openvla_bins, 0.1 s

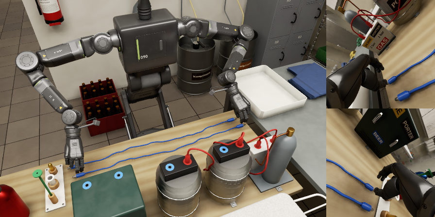R -374 257 1123, -16 83 53, 34 55 -76, 29, tips 15 25 124, 24 69 125, 6 69 126, -10 40 66, -21 39 59. L 402 51 1316, 30 74 60, -32 -51 80, 29, tips 15 -24 125, 23 -69 126, 6 -68 126, -10 -40 66, -21 -39 60. Base. Camera 1002, -3 -75 -67

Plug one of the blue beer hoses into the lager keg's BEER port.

128 136 136 127 128 130 77 128 128 128 128 128 128 128 128 128 128 128 128 128 128 128 128 136 136 128 128 128 77 128 128 128 128 128 128 128 128 128 128 128 128 128 128 128 128 128 128
